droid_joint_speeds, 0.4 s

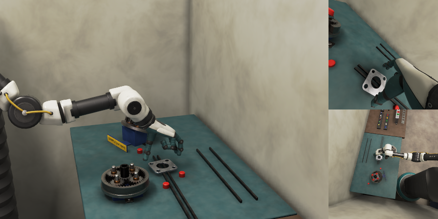R joints 31 16 66 18 -61 -7, 602 -362 906, 0 0 -100, 100 0 0, 96, tips 15 -11 123, 24 103 125, 6 104 126, -10 40 66, -21 39 59. Torso joints 459. Base. Camera 98 -1492 1491, 39 86 -33, 91 -42 -1

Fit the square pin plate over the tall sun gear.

[0.02, -0.02, -0.18, 0.03, 0.15, -0.08, 0.06, 0.000, 0.013, 0.003, -0.001, -0.012, 0.001, 0.000, -0.013, 0.000, 0.000, 0.000, 0.000, 0.000, 0.000, 0.000, 0.000, 0.000, 0.000, 0.000]
